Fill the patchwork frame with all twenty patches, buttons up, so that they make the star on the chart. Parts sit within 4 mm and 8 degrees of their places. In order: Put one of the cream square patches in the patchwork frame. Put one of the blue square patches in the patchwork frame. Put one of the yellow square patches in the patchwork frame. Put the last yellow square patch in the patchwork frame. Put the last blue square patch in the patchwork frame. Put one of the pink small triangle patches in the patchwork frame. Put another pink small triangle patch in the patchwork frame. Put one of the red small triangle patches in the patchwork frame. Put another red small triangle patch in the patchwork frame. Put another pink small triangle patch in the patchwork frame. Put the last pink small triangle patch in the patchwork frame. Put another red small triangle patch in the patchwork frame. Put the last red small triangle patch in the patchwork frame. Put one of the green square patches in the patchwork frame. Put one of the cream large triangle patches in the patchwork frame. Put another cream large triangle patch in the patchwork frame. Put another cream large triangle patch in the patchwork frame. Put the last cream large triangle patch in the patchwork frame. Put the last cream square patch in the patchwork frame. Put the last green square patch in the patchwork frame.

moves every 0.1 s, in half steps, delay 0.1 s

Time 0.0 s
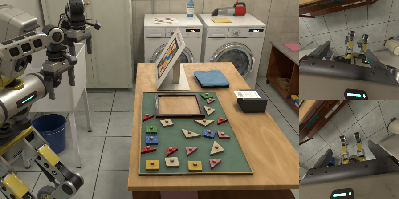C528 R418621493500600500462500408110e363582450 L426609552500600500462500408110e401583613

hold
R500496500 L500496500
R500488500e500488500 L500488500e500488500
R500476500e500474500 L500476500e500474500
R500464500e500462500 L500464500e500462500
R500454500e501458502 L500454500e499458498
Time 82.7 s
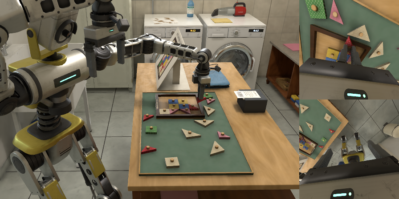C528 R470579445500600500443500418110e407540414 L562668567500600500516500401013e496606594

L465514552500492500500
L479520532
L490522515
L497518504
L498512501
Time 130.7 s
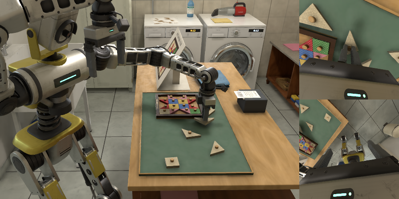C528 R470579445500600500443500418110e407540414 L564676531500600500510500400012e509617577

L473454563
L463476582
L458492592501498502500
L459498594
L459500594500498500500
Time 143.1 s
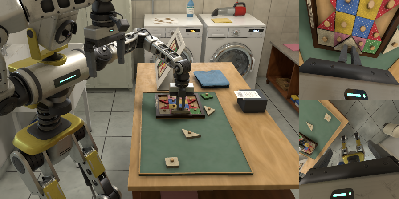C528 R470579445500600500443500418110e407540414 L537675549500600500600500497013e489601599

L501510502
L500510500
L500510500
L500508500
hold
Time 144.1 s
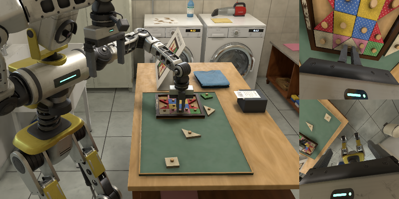C528 R470579445500600500443500418110e407540414 L537678550500600500600500497013e490601599

hold
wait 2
L500498500
L501484497
L503470489
L508464461
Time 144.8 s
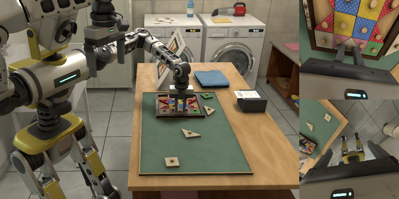C528 R470579445500600500443500418110e407540414 L537677550500600500600500497026e490601599

L513466429500502500500
L516480406
L518492396500504500500
L517500392
L518502393500504500500
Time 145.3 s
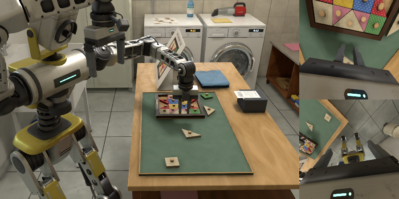C528 R470579445500600500443500418110e407540414 L540670531500600500600500495026e500611590

L516508406
L513512424500502500500
L508518452
L505522476
L502516492
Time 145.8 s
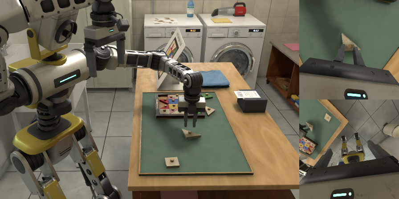C528 R470579444500600500443500418110e407540414 L544673509499600500600501493026e511621572

L499508498
hold
hold
hold
L500518500e500498500
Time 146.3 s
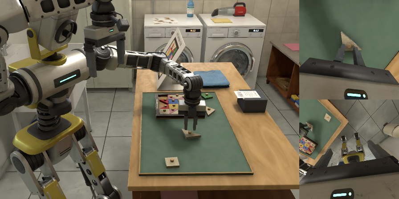C528 R470579445500600500443500418110e407540414 L544675508500600500600500493026e511622571

L500532500
L500526500
L500514500
hold
hold
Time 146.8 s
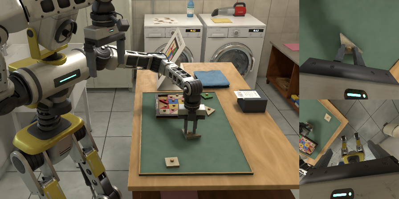C528 R470579445500600500443500418110e407540414 L544680508500600500600500493026e511623571

L499500498500502500475
hold
L500500500500500500500
hold
L500496500
L500484500
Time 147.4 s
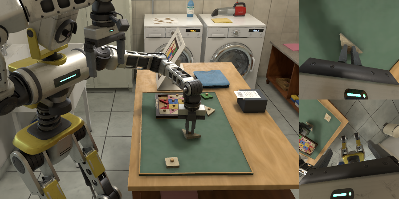C528 R470579445500600500443500418110e407540414 L544680508500600500600500493012e511623571

L500466504500502500500
L505450522500510500500
L510442543500520500500
L515456563500528500500
L515478576500534500500
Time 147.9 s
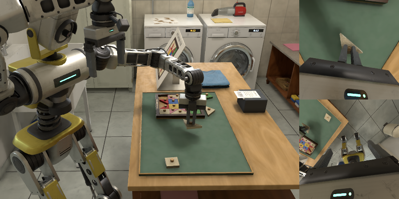C528 R470579445500600500443500418110e407540414 L545669514500600500599500483012e510619575

L517494580501536502500
L517498580501536502500
L517500580500536500500
L517500580500536500500
L517500580500536500500
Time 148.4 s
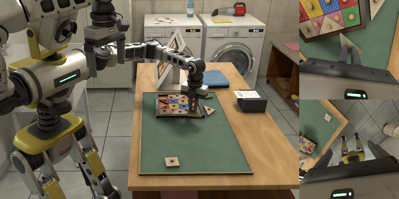C528 R470579445500600500443500418110e407540414 L550668535500600500588500452012e502612587

L519500579500536500500
L517500580500536500500
L517500580502536499500
L517500580502536499500
L516504578500536500500
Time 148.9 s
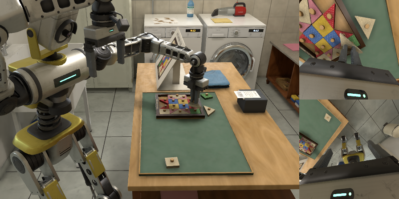C528 R470579445500600500443500418110e407540414 L555668556500600500567500426012e496606595

L514508570500532500500
L513514557500526500500
L508520535500516500500
L505522518502508499500
L501518506502504499500
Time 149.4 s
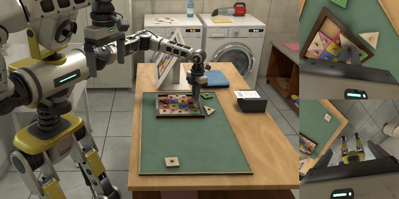C528 R470579445500600500443500418110e407540414 L558671571500600500549500413012e493603597

L500514500
L499508498
L500504500
hold
hold
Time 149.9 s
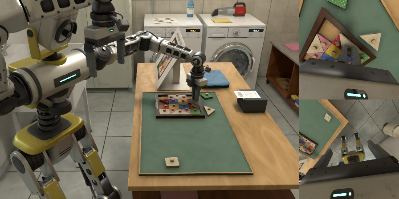C528 R470579445500600500443500418110e407540414 L559674571500600501548501412012e493604597

hold
L502502499
L502506499
L502510499
L500510500
L500510500
L497510499
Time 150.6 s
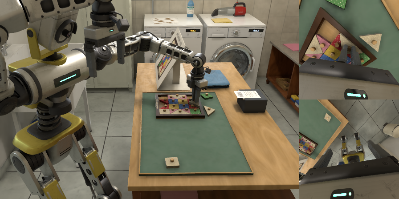C528 R470579445500600500443500418110e407540414 L559675571500600501548500412012e493604596

L497512499
L500512500
L500508500
hold
hold
